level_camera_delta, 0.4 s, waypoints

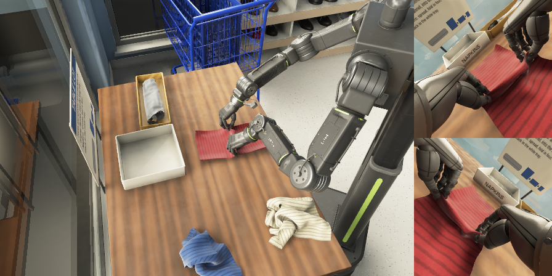R 57 1070 1036, 3 99 -13, -92 -2 -39, 0, tips 13 28 104, 19 40 105, 4 42 105, -11 38 102, -24 40 92. L 82 1069 917, -2 99 14, 100 2 -1, 0, tips 13 -31 105, 18 -44 106, 3 -44 104, -11 -40 103, -23 -40 92. Base. Camera 1906, -2 74 68, 100 3 0

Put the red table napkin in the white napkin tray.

R500468500497500506500t502523491i496487494m500494497r500500500l500500500 L499468500500500507499t503477489i498514494m501505498r500502499l500500500 B500500500
